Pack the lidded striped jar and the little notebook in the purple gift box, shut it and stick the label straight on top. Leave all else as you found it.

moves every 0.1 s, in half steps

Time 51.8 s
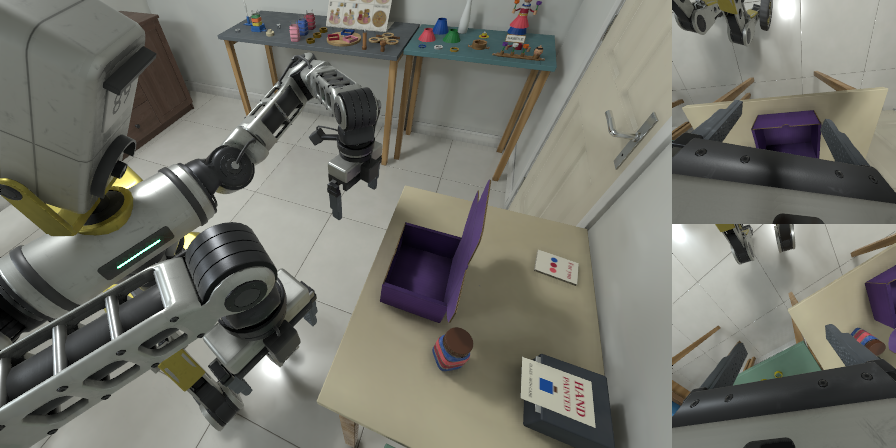C549 R479604288500600500567500575110e417559252 L509616372500600500567500575110e482576438

hold
B500500502
B499500508
B497500517
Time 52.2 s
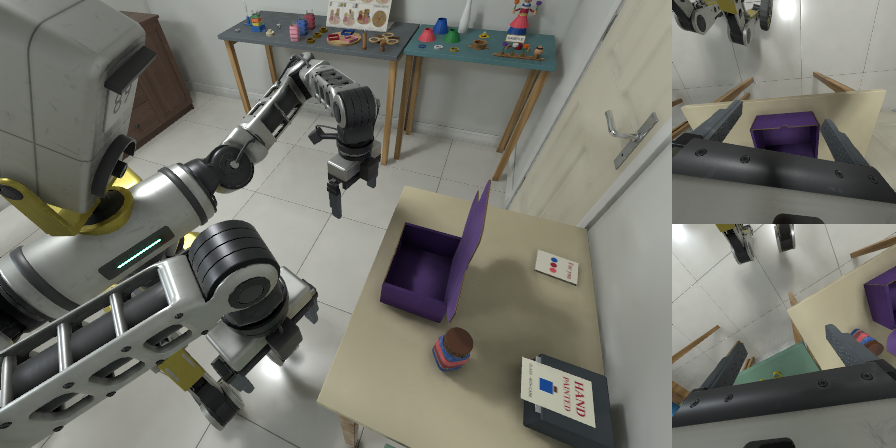C549 R480604289500600500565500576110e418559253 L508616374500600500565500576110e481576438

B495500526
L498500502 B494500534
R500500502 B494500542
B493499549
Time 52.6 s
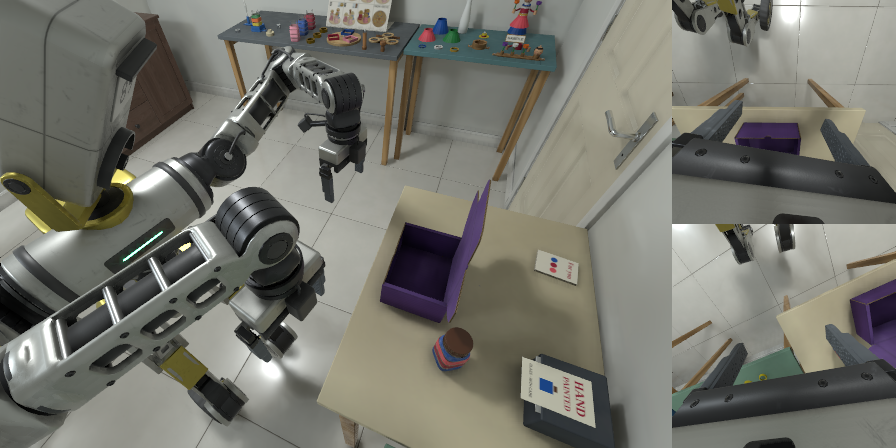C549 R483604301500600500557500582110e425559257 L502616388500600500557500582110e469576448

B491499556
B490500562
L498500502 B489500567
R500500502 B488499572
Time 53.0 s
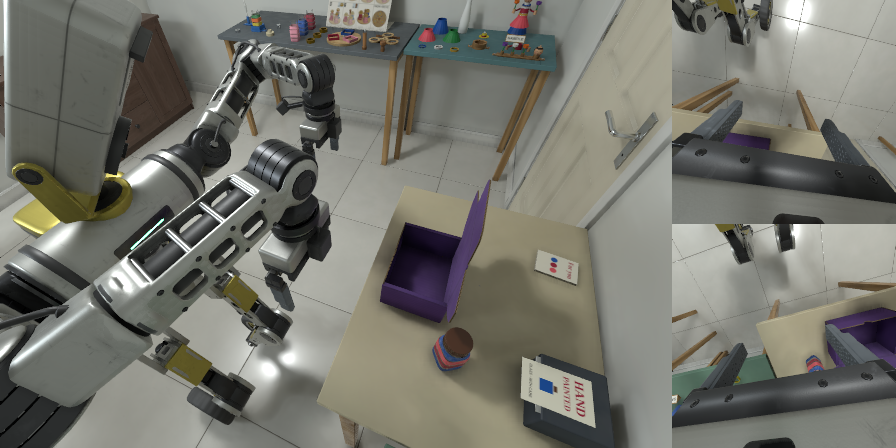C549 R487604321500600500540500592110e438559266 L488616411500600500540500592110e446576462

B488499576
B488499579
B487499581
B487499582
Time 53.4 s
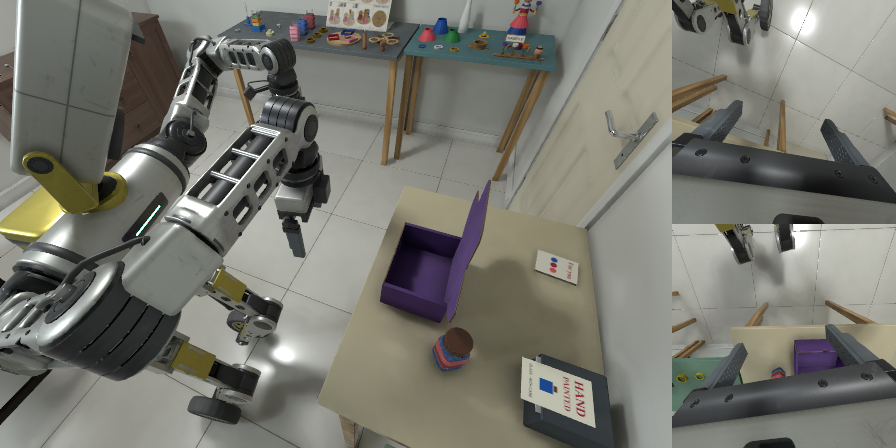C549 R486604344500600500520500598110e450559282 L469616431500600500520500598110e412576474

B487499583
B487499582
B487499581
R500500500 B488499579
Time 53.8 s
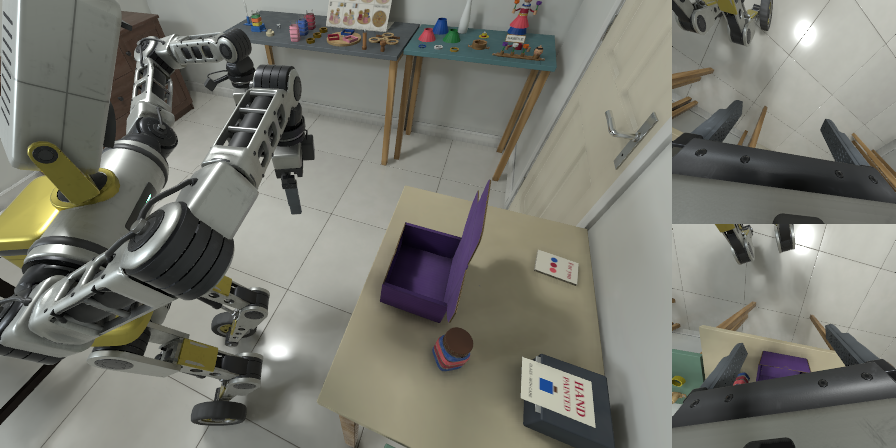C549 R478604369500600500495500600110e460559300 L440616450500600500495500600110e375576477

B488499575
B489499571
B489499566
B490500561
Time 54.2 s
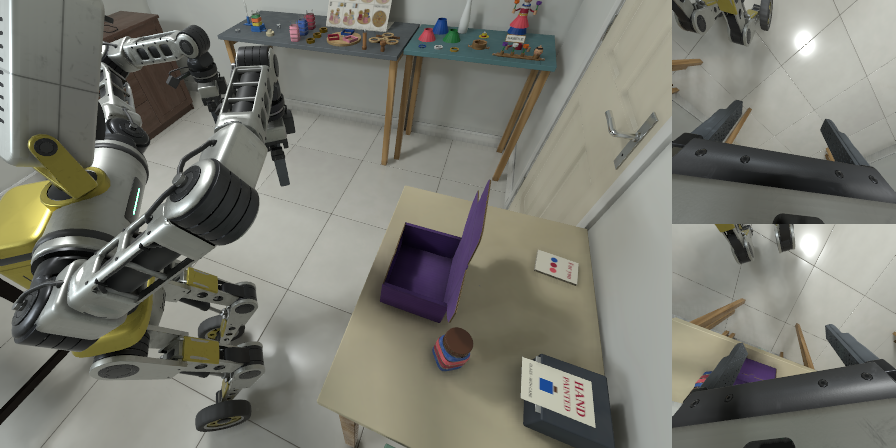C549 R466604391500600500471500596110e464559318 L409616460500600500471500596110e343576472

B491500554
B493500547
L502500500 B494499540
R502500498 B495500533
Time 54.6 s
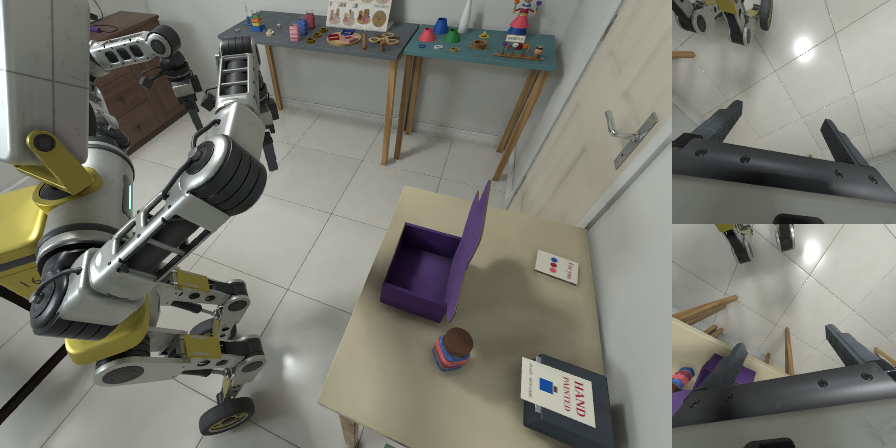C549 R456604402500600500458500591110e464559330 L391616463500600500459500591110e322576465

B496500524
B498500515
R502500500 L502500500 B499500507
B503500502
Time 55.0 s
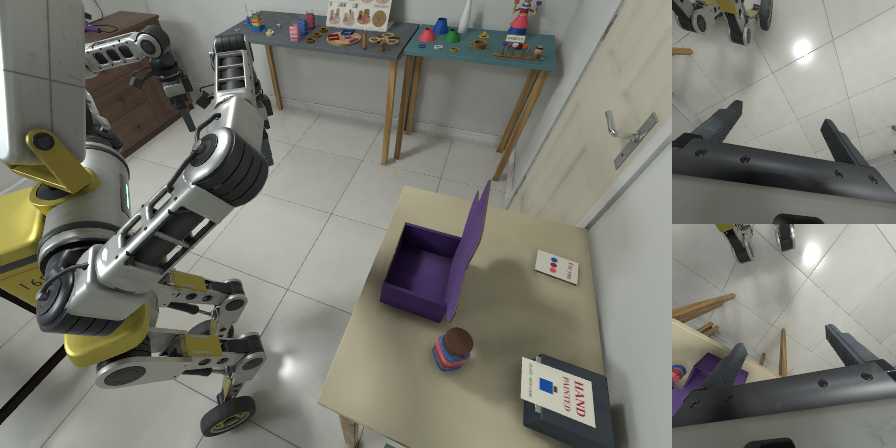C549 R454604405500600500455500589110e464559335 L386616463500600500455500589110e315576462

B512500500
B522500500
B532500500
L502500502 B541500500
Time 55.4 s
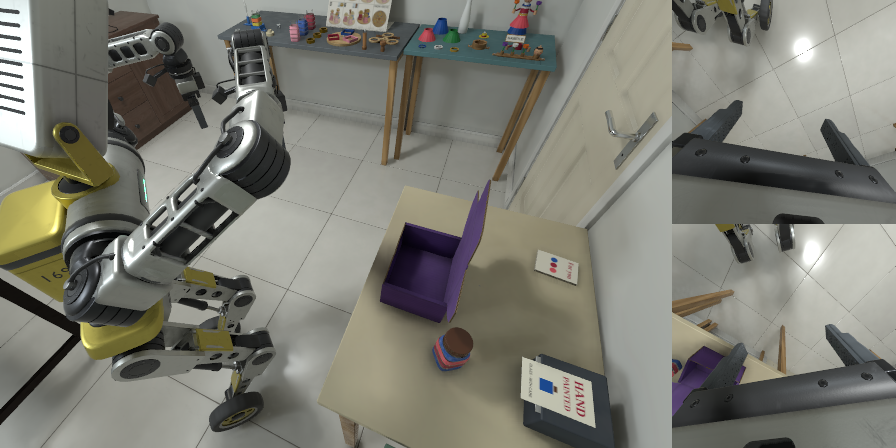C549 R463604410500600500455500589110e472559338 L395616468500600500455500589110e323576466

B549500501
B556500501
B561500501
B565500500
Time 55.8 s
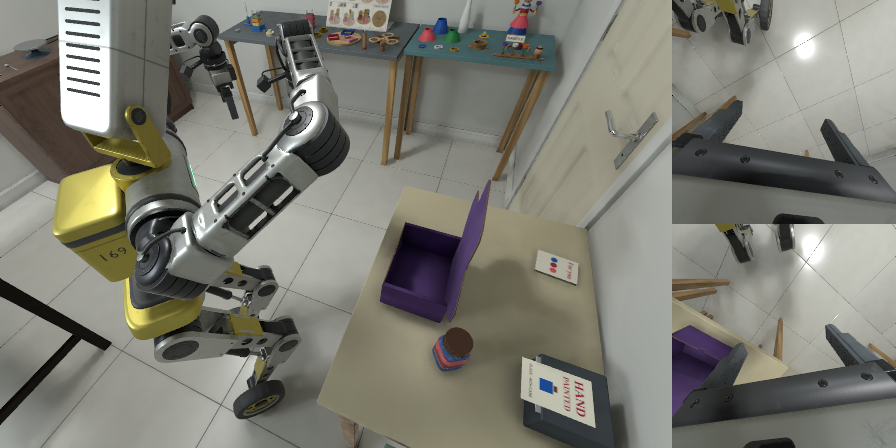C549 R485604421500600500455500589110e493559349 L417616480500600500455500589110e344576477

B568500500
B569500501
B568500501
B565500500
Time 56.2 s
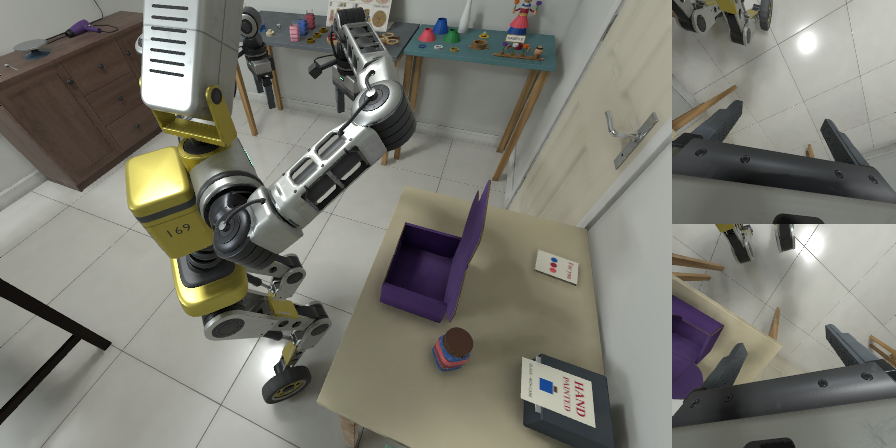C549 R512604435500600500455500589110e519559363 L444616493500600500455500589110e370576490

B562500500
B557500501
B551500501
B544500500
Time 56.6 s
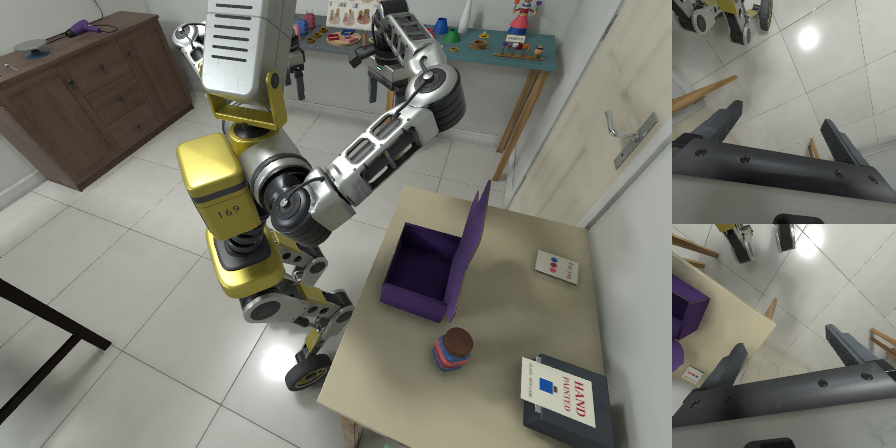C549 R533604446500600500454500589110e542560374 L465616504500600500455500589110e392576501

B535500500
B526500500
B516500500
hold
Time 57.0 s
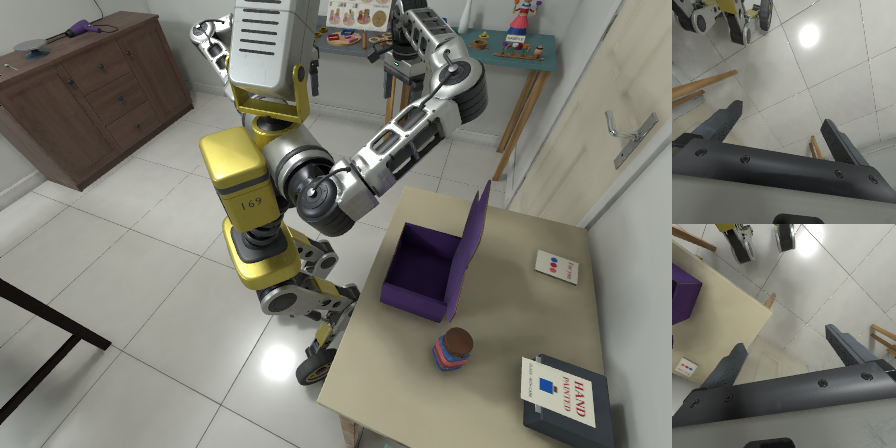C549 R542604451500600500454500589110e553560380 L474616509500600500455500589110e403576507

B501500495
B500500487
B500500477
B500500467
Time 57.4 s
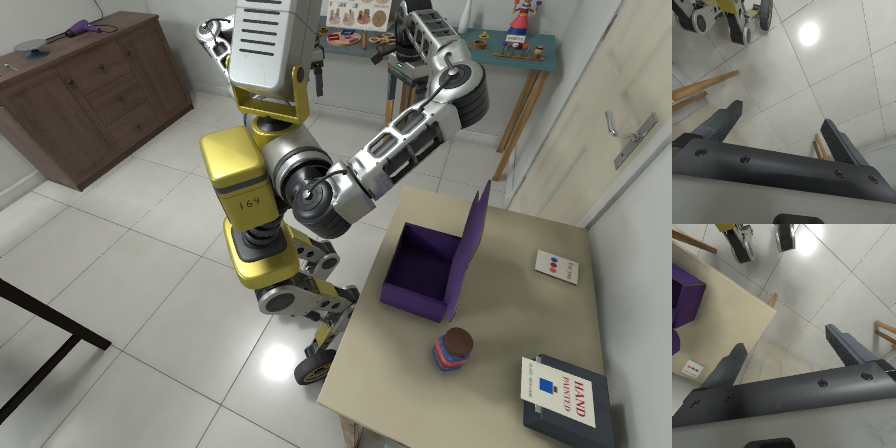C549 R544604447500600500458500591110e552559376 L478616508500600500458500591110e407576509

R500500498 L502500498 B500500458
R502500498 B500500450
L502500500 B501500442
B501500436
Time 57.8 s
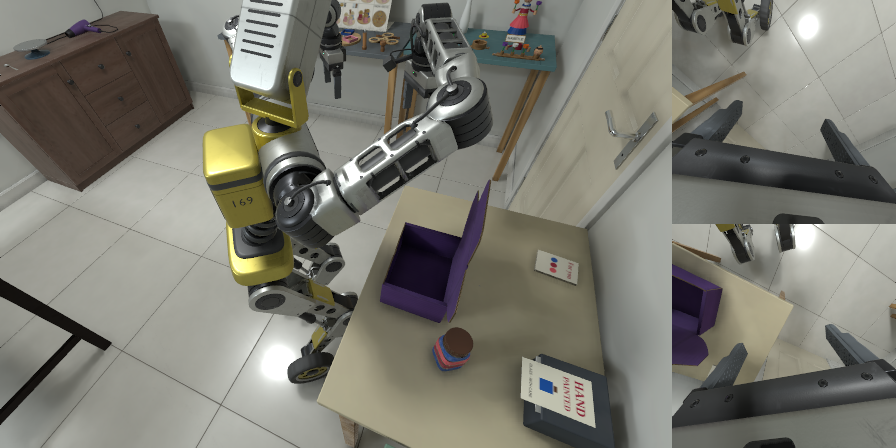C549 R552604432500600500474500597110e549560363 L498616503500600500474500597110e425576516

B500500430
R500500498 B500500426
B500500422
L502500500 B500500420
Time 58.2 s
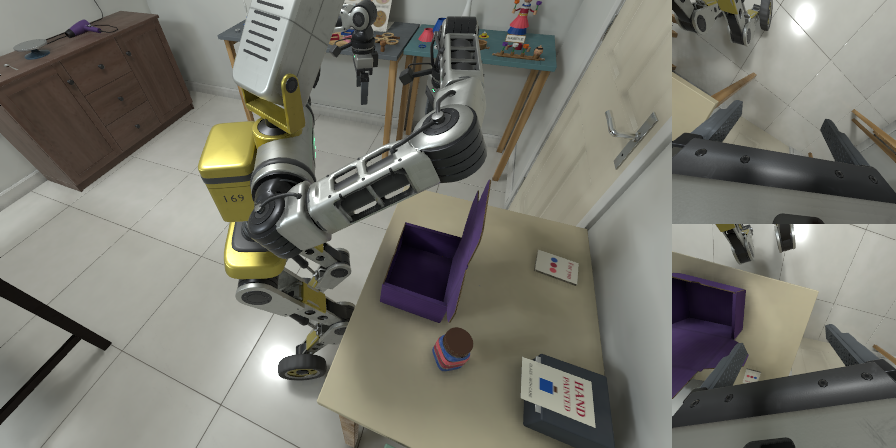C549 R558604413500600500493500600110e540560343 L518616493500600500493500600110e453576520

B500500419
B500500420
B500500421
B500500423
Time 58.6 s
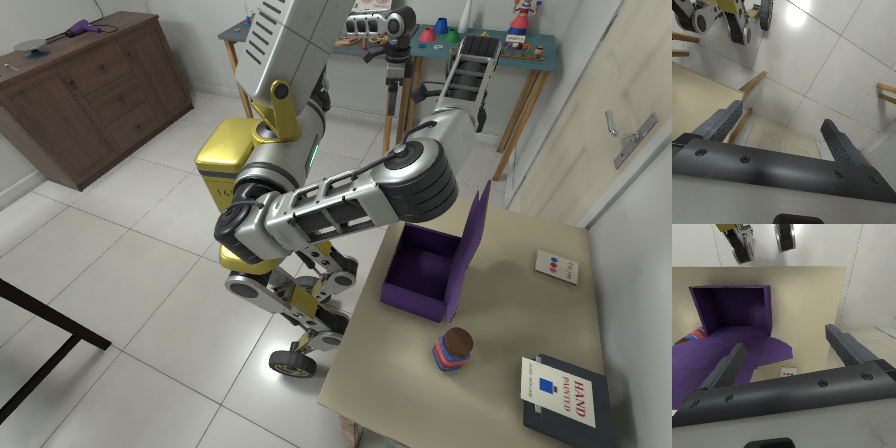C549 R559604385500600500521500598110e526560325 L543616473500600500521500598110e484576517

B500500427
B500500432
B500500438
B500500445
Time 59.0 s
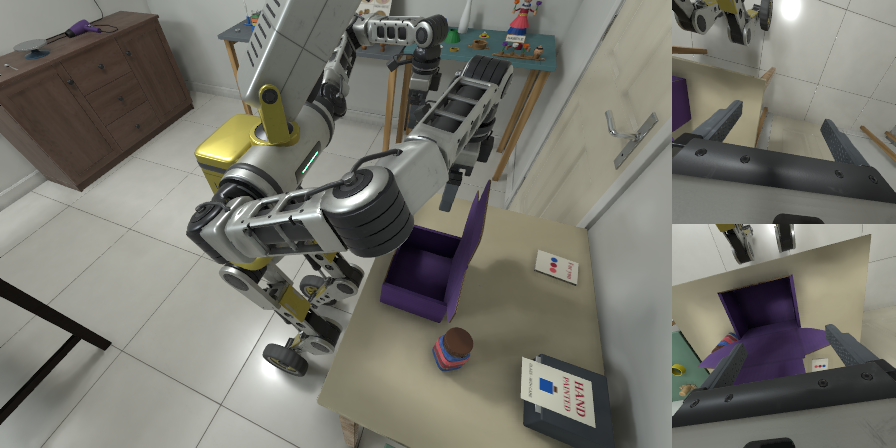C549 R556604365500600500540500592110e510560313 L558616455500600500540500592110e510576509

R500500502 B500500452
B500500461
L498500502 B500500470
B500500479
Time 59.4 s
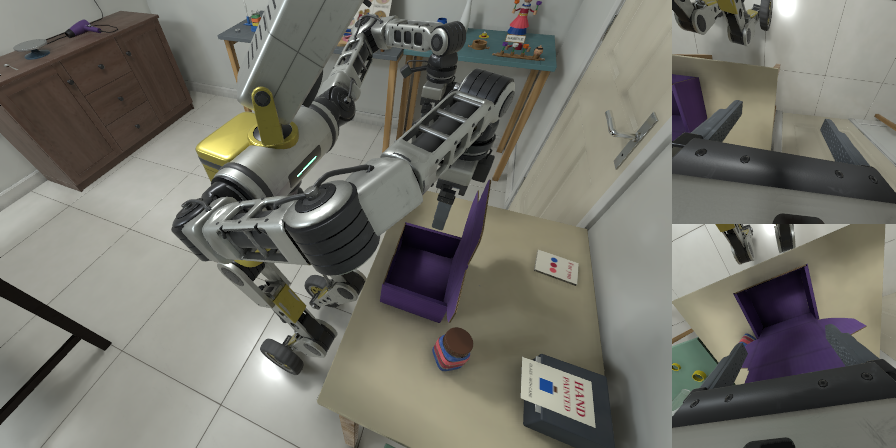C549 R552604356500600500549500587110e500560307 L563616444500600500549500587110e523576502

B500500489
R500500502
L500500502
hold
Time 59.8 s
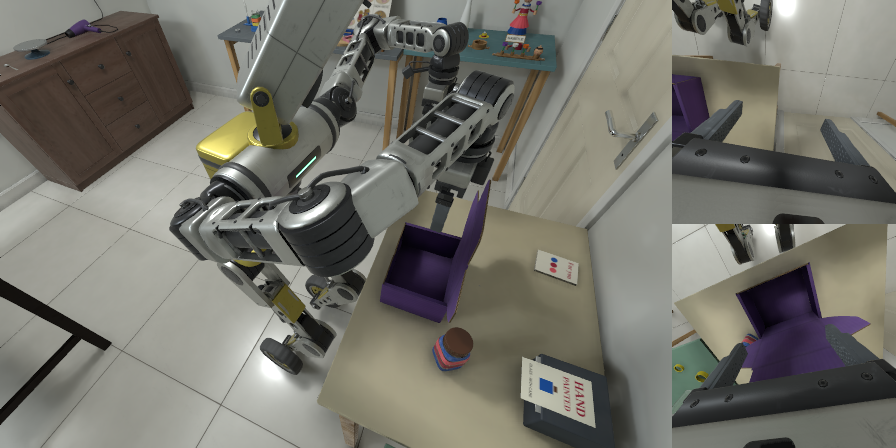C549 R552604354500600500550500586110e498560307 L564616443500600500550500586110e525576501

L500500500
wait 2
L500502500
L500506500
R500498500e499508504 L500512500e500512500
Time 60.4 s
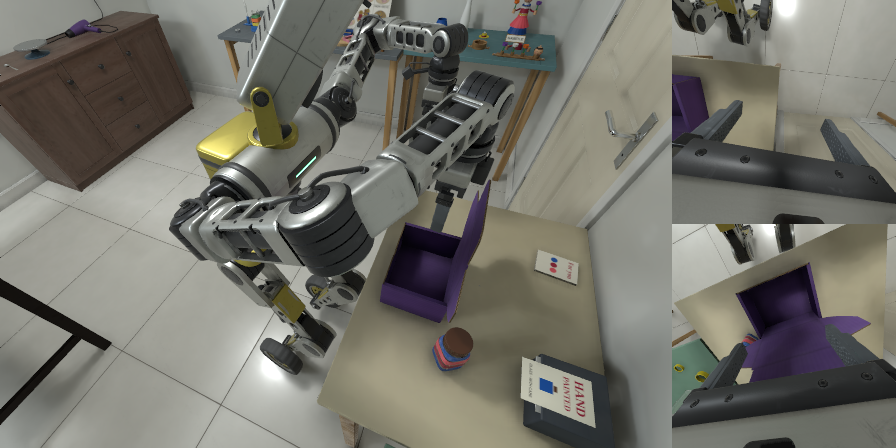C549 R552604354500600500550500586110e498560307 L564617443500600500550500586110e525576501

Re497512507 L500516500e502522500
Re498516509 L500522500e502528500
Re498516509 L500528500e500528500
Re496520511 L500532500e500532500
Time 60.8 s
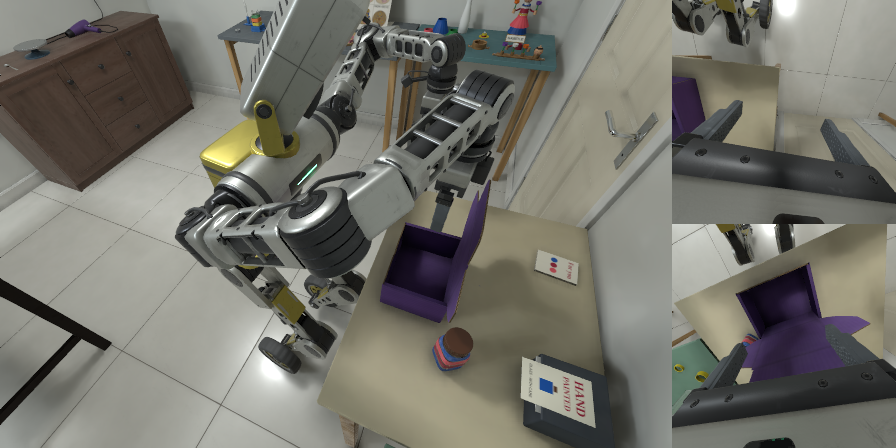C549 R552604354500600500550500586110e498563308 L564623443500600500551500586110e525581501

Re497522513 L500536500e500536500
Re497524515 L500538500e500540500
Re497526515 L500540500e500542500
Re498526517 L500542500e500542500
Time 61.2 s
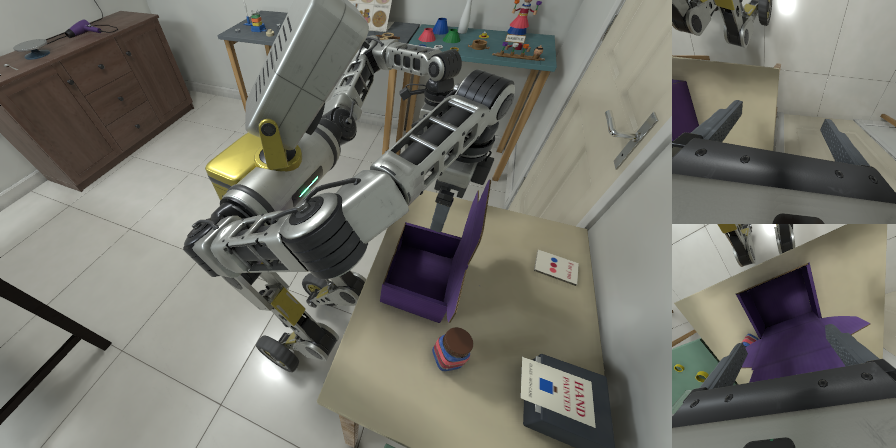C549 R552604354500600500550500586110e497568311 L564631443500600500550500586110e525590501

Re496526517 L500542500e500542500
Re496526519 L500542500e500542500
Re498528521 L500540500e500542500
Re498526521 L500538500e500540500
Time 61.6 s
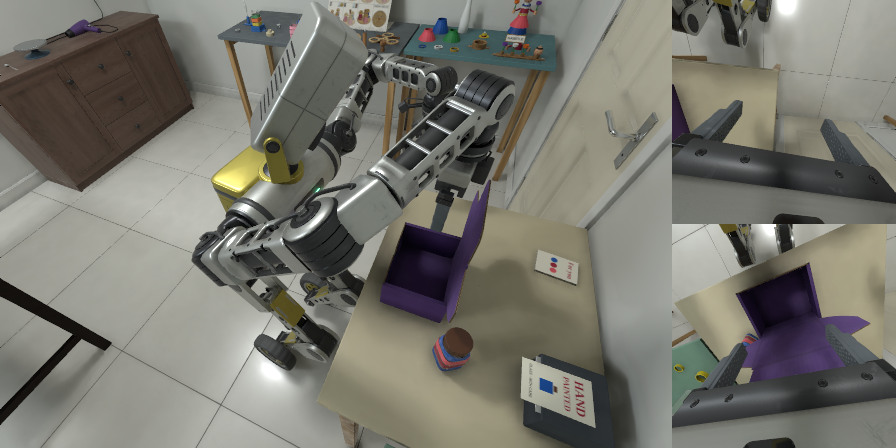C549 R552604354500600500550500586110e496574315 L564640443500600500551500586110e525599501

Re498524519 L500534500e500534500
Re498520517 L500528500e500530500
R500502500e499516515 L500524500e500524500
Re499514513 L500520500e500520500
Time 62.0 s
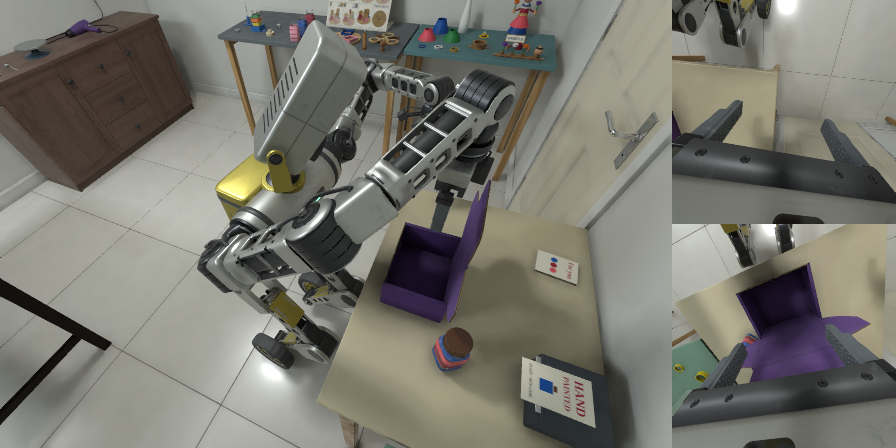C549 R552604354500600500550500586110e496578319 L564646443500600500551500586110e525605501

R500502500 L500514500e500514500
L500508500e500506500
Le500502500
hold
hold
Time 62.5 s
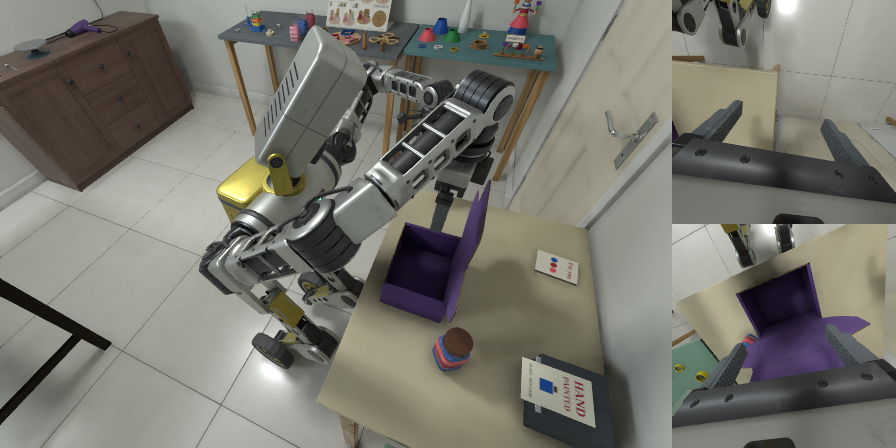C549 R552604354500600500550500586110e496580320 L564648443500600500551500586110e525607501

hold
R492504493506508499480e487494478 L535506490495510487485
R484506485512518497500e472490457 L575510480488522474500
R479508478516526497500e467494440 L604510471486530462500
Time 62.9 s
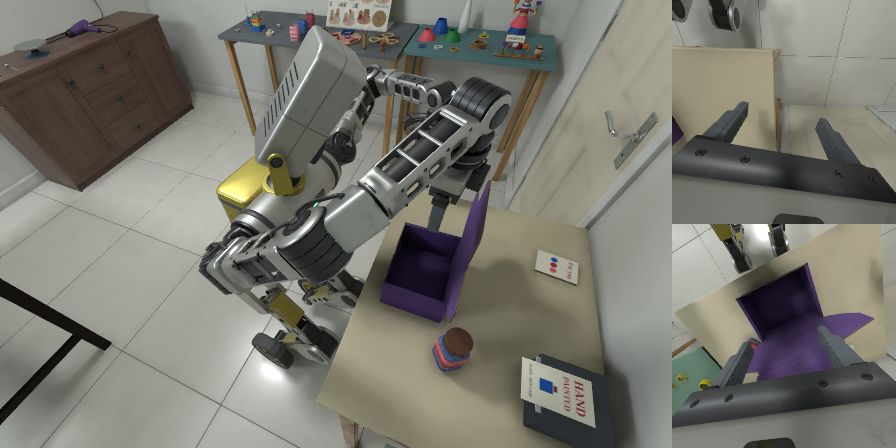C549 R550605352502600505558495581090e493579316 L575649440512599494559498581095e527610501

R475508477520530498500e465502432 L620508468486534454500
R471510471522534497500 L626502469489536447500
R472512467522536497500 L624496469492536444500
R472510467523536495500 L618488470496536444500
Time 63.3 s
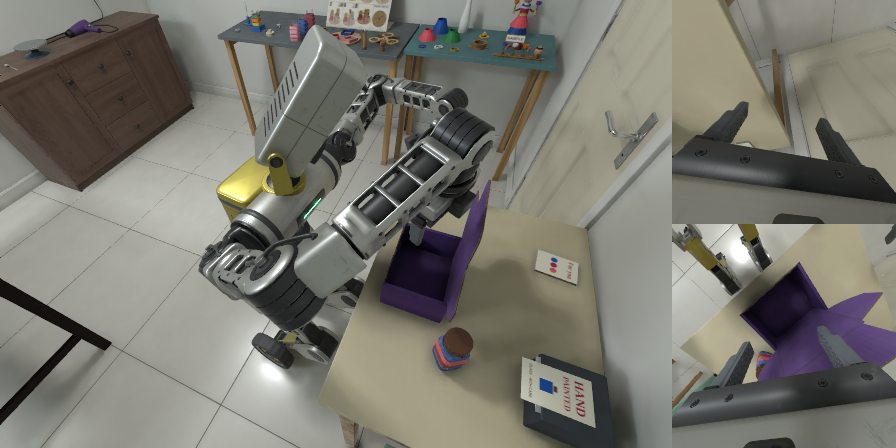C549 R544607346508598520576481562090e485580300 L601649433544587480574477563095e532616500

R474510467523536495500 L613482474500536443500
R478510464524536497500 L606474477506532441500
R480510463524536497500 L596468481510530441500
R483512461524538497500 L588462483514528442500
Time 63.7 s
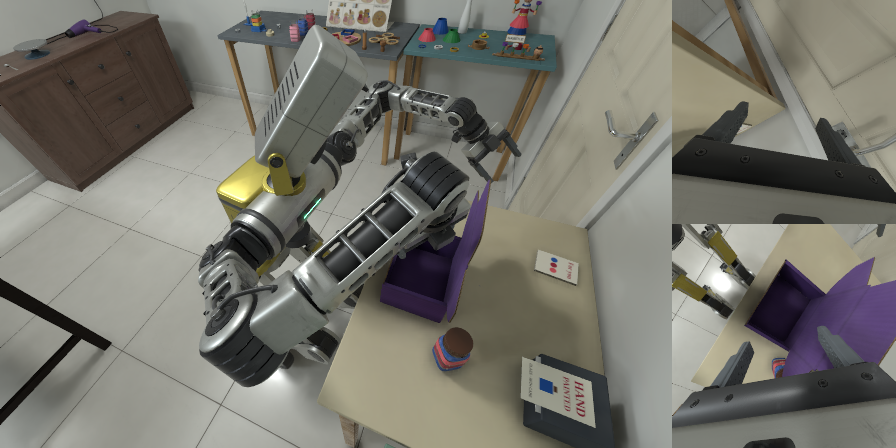C549 R539609338518592534589470535090e473585286 L623644429570564469570444543095e536621498

R485512458524538497500 L579456485516528441500
R489512457522536495500 L568452483518526441500
R493512457522536495500 L560450485522522440500
R497514458524536497500 L550448485524520442500
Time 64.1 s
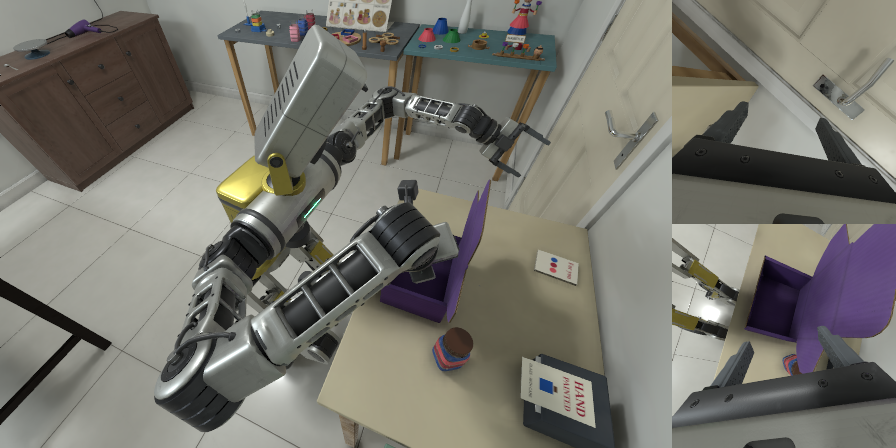C549 R537612329532585542593463503090e461591276 L637633426586535463545413521095e539626497

R501516457524536497500 L542448485527520443500
R505516456522536495500 L533448481529518443500
R509516455522536495500 L526450478529516445500
R511518455523536495500 L517450476531516446500
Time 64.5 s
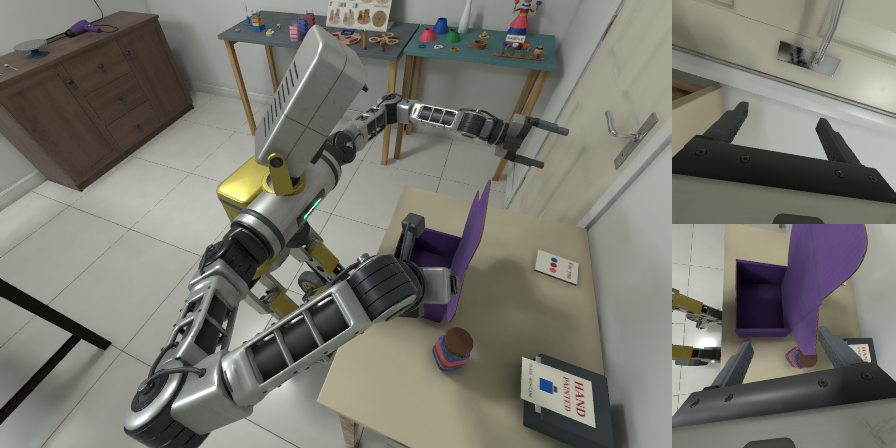C549 R538616319547576546588463471090e451599270 L644622421589508455507400496095e542631494

R513522456523536495500 L513452473533514446500
R514524460524536497500 L505456468533512446500
R516526460522538497500 L500462463533512446500
R514528462522538495500 L495466456536512447500
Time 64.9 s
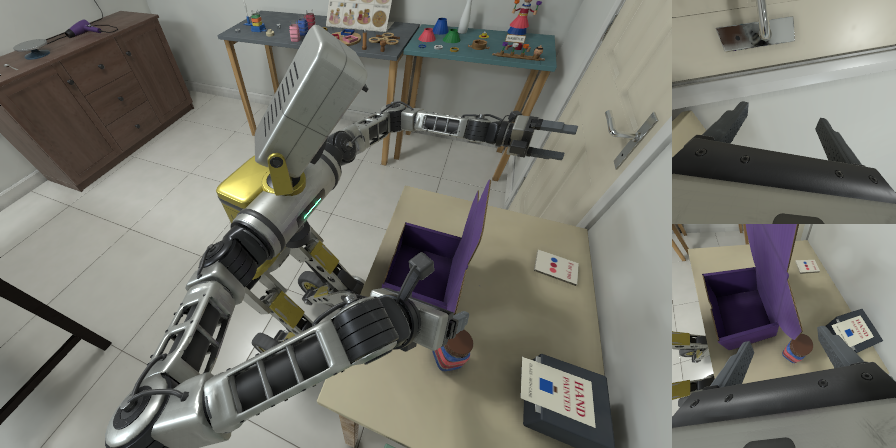C549 R541621310561567543575468442090e442605267 L644614414583485445466410472095e546637491

R511532467523536495500 L491470451536512447500
R508536470523536495500e465520497 L486476444536512447500
R504538472522536495500 L481482441534510448500
R499540478522536495500 L476484436533510446500
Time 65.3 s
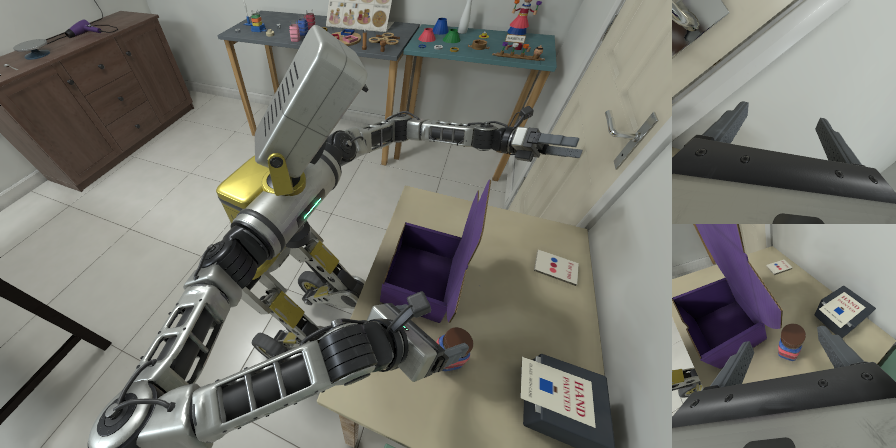C549 R543629304574557535555478419090e434610267 L641609401569471433433441456095e550643485

R496544482524538497500 L473488432536512447500
R495546487524538497500 L469494431536512447500
R492544491522534495500 L466498436532512450500
R493528495514520497500 L479502458520508469500
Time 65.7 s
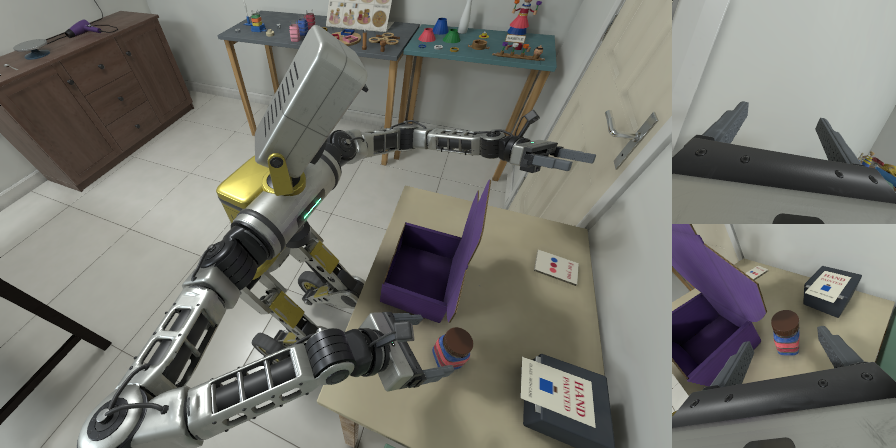C549 R541638302583550523532491406090e428615267 L635607387551467420414482453095e555647478

R498508498
hold
hold
hold
hold
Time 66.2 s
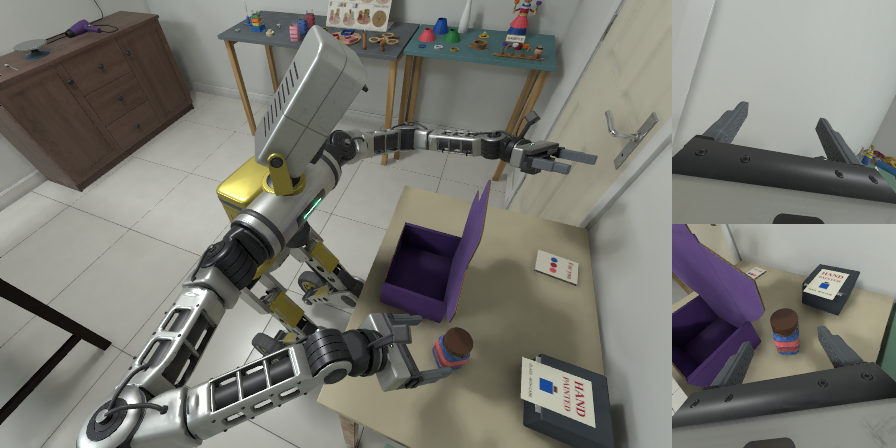C549 R541638301584550523531492405090e427616267 L634607387550467420413483453095e556648477

R500524500506512499500 L483504471514506479500
R502546500512522497500 L467508442529512455500
R505552503514520497500 L461514433536516447500
R507544505510512498500 L465520444536516449500
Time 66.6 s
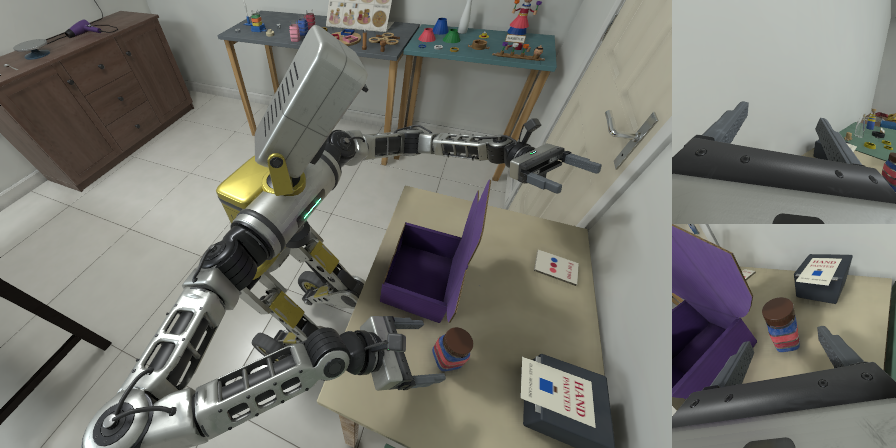C549 R542647302587547516519499402090e427618266 L628610376533473410410520461095e559648472

R508532507504506499500 L475526460539518453500
R509520504e516496499 L486530472542520456500
R507510503 L492530481542522456500
L495532487544522456500
